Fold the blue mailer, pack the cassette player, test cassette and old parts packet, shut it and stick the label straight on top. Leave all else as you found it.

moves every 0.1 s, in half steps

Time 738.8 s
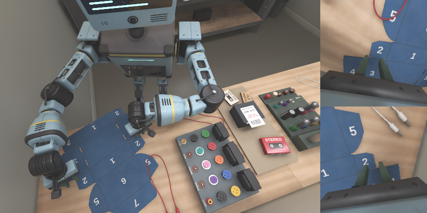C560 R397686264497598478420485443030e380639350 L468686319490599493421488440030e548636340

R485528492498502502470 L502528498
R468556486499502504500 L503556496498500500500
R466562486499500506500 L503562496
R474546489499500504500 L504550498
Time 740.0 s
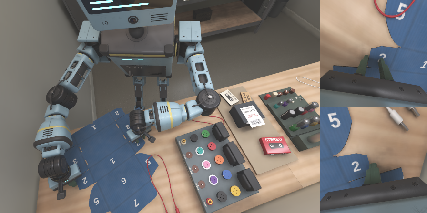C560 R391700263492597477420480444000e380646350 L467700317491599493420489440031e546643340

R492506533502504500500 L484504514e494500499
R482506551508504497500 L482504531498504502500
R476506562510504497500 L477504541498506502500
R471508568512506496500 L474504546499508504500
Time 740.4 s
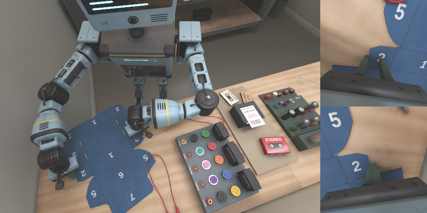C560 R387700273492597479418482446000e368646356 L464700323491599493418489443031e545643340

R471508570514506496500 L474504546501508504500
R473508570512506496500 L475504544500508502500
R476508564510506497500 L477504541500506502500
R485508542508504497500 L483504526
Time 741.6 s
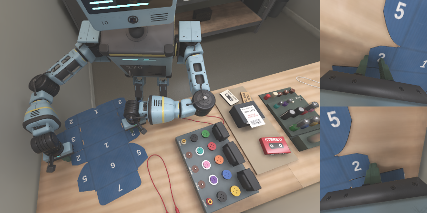C560 R375701292494599488409489460000e351647369 L460700329490599495410489458031e542644340

R482508533506520497500 L500504466498520502500
R486508530508518497500 L501504464498520502500
R497508525508518497500 L507504461499518504500
R507508519506518497500 L514504454499518504500
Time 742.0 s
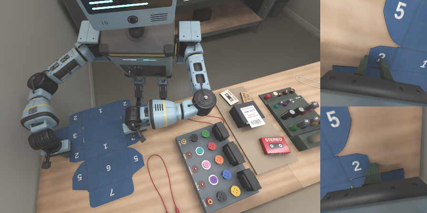C560 R372701296494599491404491473000e347647372 L462700322489599497405488471030e542643340

R516508516506518497500 L522504451498518502500
R524508511508516497500 L526504452498518502500
R531508506507512495500 L526504454500516502500
R534508502505512493500 L526504454500514502500
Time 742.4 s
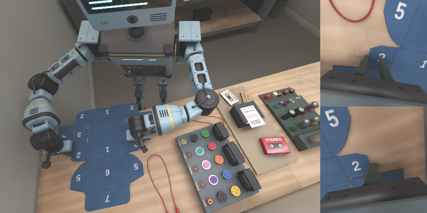C560 R374701298494600495402493483000e348647371 L467700313489599498402488482030e545643340

R536508495503510494500 L526504454498512502500
R539508491503510494500 L527504456498510502500
R540508485503508494500 L529504456500510502500
R540506483503506496530 L529504458500508502500e510492501
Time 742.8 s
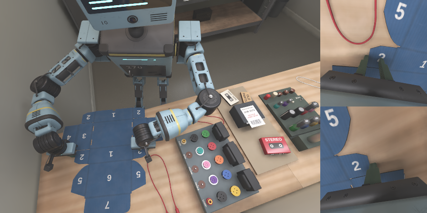C560 R380701296496600498400496492000e352648368 L474699303488599499401488491030e547643340

R526498486501504496500 L523504475e512494500
R517492494501500494500 L515504492
R520488495500498488500 L502504500
R528488496502498482500
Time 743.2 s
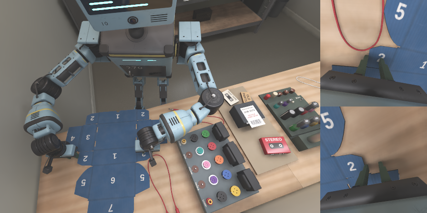C560 R382699294500600499400500493028e354648366 L478700301489599499401489491031e550642341

R532490496503498477500
R534492496503498477500e505498495
R532496496502498484500
hold
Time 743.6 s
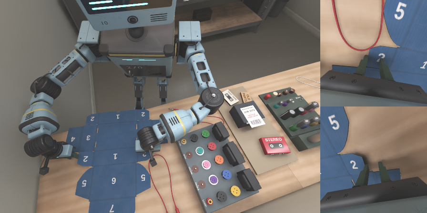C560 R383697293509600500401509493028e354647366 L479700301490600499401490491032e550641341

R524504501
hold
R518504500
R492504497
R467504492 L482504502
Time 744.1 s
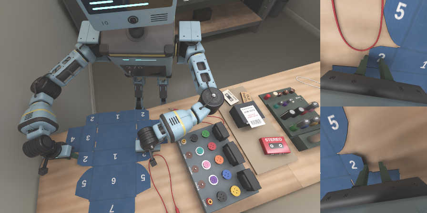C560 R382698293510599500401510492030e354647366 L478700301489599499401489491031e550641341

R467500492501500496500 L480504503
R486496498 L484504500
R523496503 L488504502
R547500504
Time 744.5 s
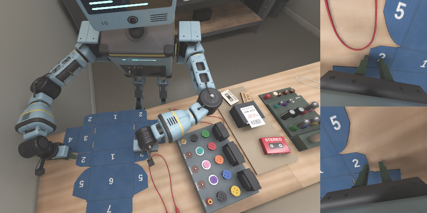C560 R380697293512599501401512493030e354647366 L476699301488599499401488492030e548642340

R543508503 L496506501
R527516503
R512520500
R504520499
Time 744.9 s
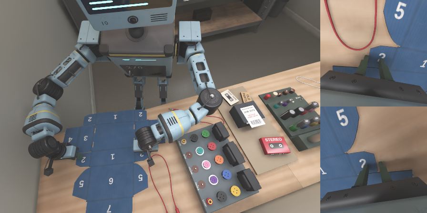C560 R387700293512599501401512493030e355649365 L476700301488599499401488492030e548642340

R502514498
R500510500
hold
hold
R512506496 L494504499
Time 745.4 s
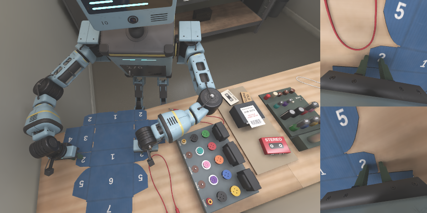C560 R387700293511599500401511493030e356650365 L476700301488599498401488492030e548642340

R520504495500498500500 L492504499500498500500
R520500495499496506500 L492502499501498494500
R512494496500498512500e509486491 L494496499502500488500
R512488496498498514500 L492490499502500486500
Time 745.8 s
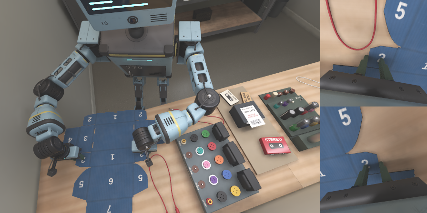C560 R389700292505600500400505492031e357648363 L476700300494600499401494490031e545641340

R512484500498498516500 L490484501502500484500
R512482502498498518500 L488478502502502482500
R514480500498500518500 L486476500502502482500
R518478500498500518500 L484476500501502480500
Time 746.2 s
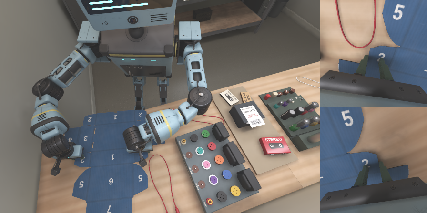C560 R390696293489599499401489492031e360645361 L475696300510600501401510490031e536637339

R520476501497498521500 L480476501501502480500
R524476501497498521500 L476476499502500482500
R524478501498500516500 L476478499500500486500
R508484499501498494500 L490482501499502504500
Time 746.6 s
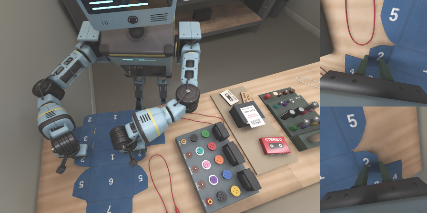C560 R393691293473596497404473492031e364642357 L472690300525597502404526490031e523633339

R488492498504498471514 L510490503497502527514
R482502498503500463500 L518500502497500539500e598506497
R486508500503500463500 L516508502497500539500
R488516500503500463500 L512516502499500536500
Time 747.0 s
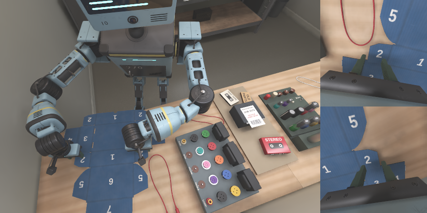C560 R390691293497600499400497491045e359644361 L475690300502600499400502491045e540634339

R486520498503500463500 L510520503499500536500
R490520499505500463500 L508518501497500537500
R496516501504500465500 L506514501496500535500
R500508500501500480500 L502508500499500522500
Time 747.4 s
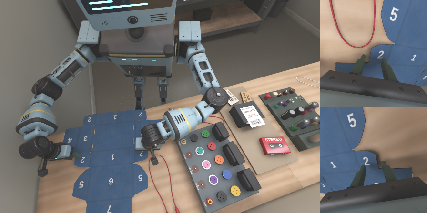C560 R388694292524597502403524491045e355649365 L477694301475597497404475491045e556642342

L500504500
hold
hold
R504512498502500488500 L498510498499498510500
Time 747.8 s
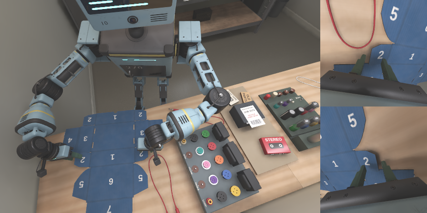C560 R388695292528596502404528491045e355649365 L476694300471596497405471491045e557643343

R508518497503500477500e502510500 L492518497499498520500
R518512500503500479500 L479512497499498520500
R528498500500500484500 L469496498498500516500
R527484503 L473482497
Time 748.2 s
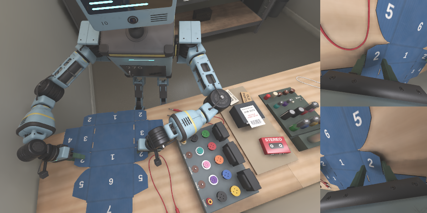C560 R392696292541591503409541492045e356651365 L472696300459591496410458491045e560648344

R521472503 L479472497499500504500
R525466503 L475466497e483478490
R529466502502500500485 L471466498500500500485
R529470502 L471472498
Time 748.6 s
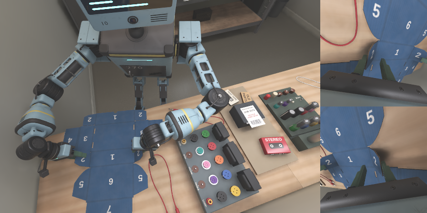C560 R398689292542591504409542492035e356649364 L467688299458591495410457491031e556644343

R529478502 L471478498
R541486505 L459484495
R555490507 L445490493
R561504506 L437506494
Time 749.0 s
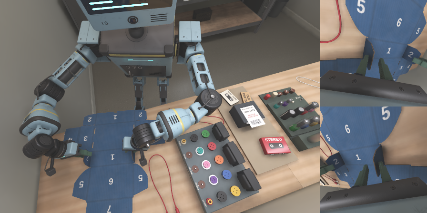C560 R406686293541591504409542492030e358649363 L459685298458591496410458491030e547643340

R559520506e515508492 L439520494
R551536505 L451534494
R539542503 L463542495
R525542503 L478542499
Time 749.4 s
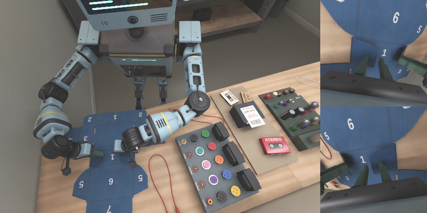C560 R418694294541591504409542492030e362652361 L447693297458591496410458491030e536646340

R510534501 L488534500e490512501
R504520499 L496520501e496504501
R500504500 L500506500
R496486499500500502500 L504488501502500498500
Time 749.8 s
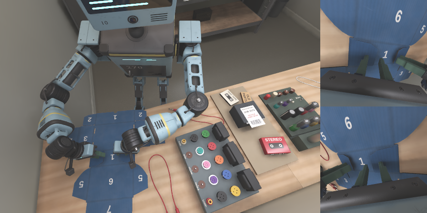C560 R419696294541591504409541492030e363654361 L446695297458591495410458491030e535647340

R486464500499500504500 L514464502501500496500
R464436499499500506500 L535436504499500494500
R446424501499500508500 L552424511501500492500
R443434509499500510500 L555434519503500490500
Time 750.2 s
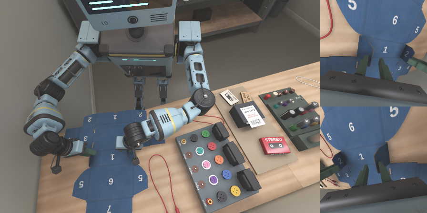C560 R410682295536593503407536492030e360648361 L454682299463593496408463490030e540640339

R446456521500500512500 L550454530502500488500e541462503
R438476538500500512500 L549476550502500488500e545470504
R433490559500500512500 L551490568500500488500
R443502574500500512500e435490561 L541502583500500488500
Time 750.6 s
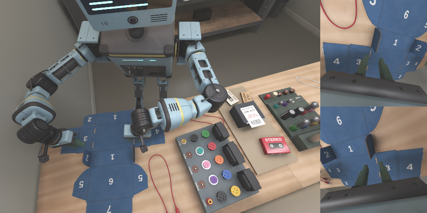C560 R397678305527596502404527492030e350644369 L465677311472596496405471490030e551634340

R456510582499500510500e440494564 L528510591502502488500
R463516588499500510500 L521516596502502488500
R464520591499500510500 L517518601503500490500
R464520595499500510500 L515518603503500490500
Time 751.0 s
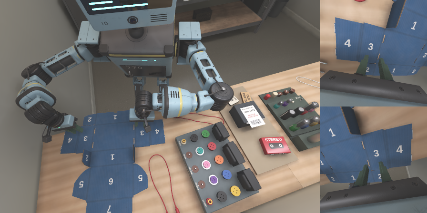C560 R388681325519598501402519491030e337643384 L470681333480598497403480490030e557634342

R464520597501500510500 L515518601503500490500e498496500
R466518595501500510500 L515520599503500490500e494494499
R467518587501500508500 L514518593503500490500e492496497
R481510555501500506500 L509510557
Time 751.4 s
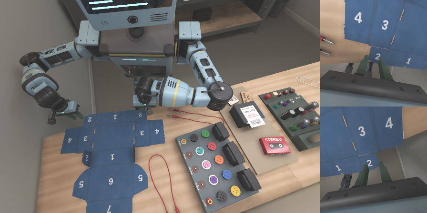C560 R381685345512599501401512492030e328641403 L473684353487599498401487490030e556633342

R494504519 L503504520
L500502500
hold
hold
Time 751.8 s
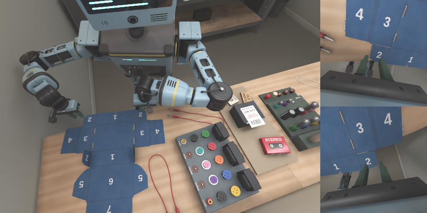C560 R381685345511599501401512492030e328640405 L473685354488599499401488490030e555633342

hold
L498500500
R498500498 L498500500
hold
